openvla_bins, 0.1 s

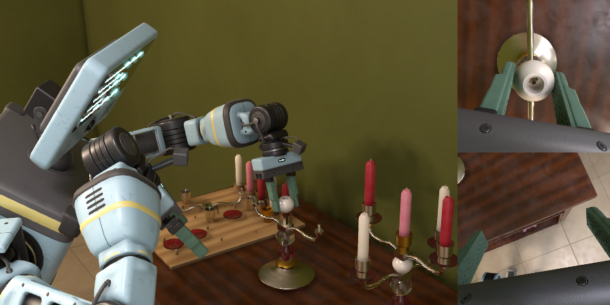R -68 142 1213, 57 67 48, 34 33 -88, 110. L 135 123 1656, 20 98 7, -88 21 -43, 41. Base. Camera 928, -4 -93 -37

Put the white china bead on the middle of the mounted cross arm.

128 128 128 128 128 128 255 128 137 132 128 128 128 75 128 128 128
